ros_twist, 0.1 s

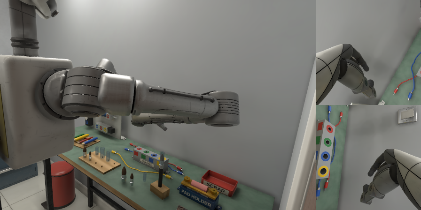R 590 -153 249, 49 -49 -72, 71 71 0, 13, tips 16 30 122, 18 72 123, 7 47 80, -11 43 71. L 612 145 343, 21 13 -97, -88 45 -13, 13, tips 16 -30 122, 18 -72 124, 7 -47 80, -11 -44 71. Base. Camera -172 -627 567, 80 56 -22, 58 -81 6

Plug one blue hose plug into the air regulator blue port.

right_twist: {linear: {x: 0.000, y: 0.000, z: 0.000}, angular: {x: 0.00, y: 0.00, z: 0.00}}
right_gripper: {position: 0.013}
right_thumb: {thumb_x: 0.000, thumb_y: 0.000, thumb_z: 0.000}
right_index: {index_x: 0.000, index_y: 0.000, index_z: 0.000}
right_middle: {middle_x: 0.000, middle_y: 0.000, middle_z: 0.000}
right_ring: {ring_x: 0.000, ring_y: 0.000, ring_z: 0.000}
left_twist: {linear: {x: -0.024, y: 0.009, z: -0.096}, angular: {x: 0.61, y: -0.23, z: -0.28}}
left_gripper: {position: 0.013}
left_thumb: {thumb_x: 0.000, thumb_y: 0.000, thumb_z: 0.000}
left_index: {index_x: 0.000, index_y: 0.000, index_z: 0.000}
left_middle: {middle_x: 0.000, middle_y: 0.000, middle_z: 0.000}
left_ring: {ring_x: 0.000, ring_y: 0.000, ring_z: 0.000}
cmd_vel: {linear: {x: 0.000, y: 0.000}, angular: {z: 0.00}}
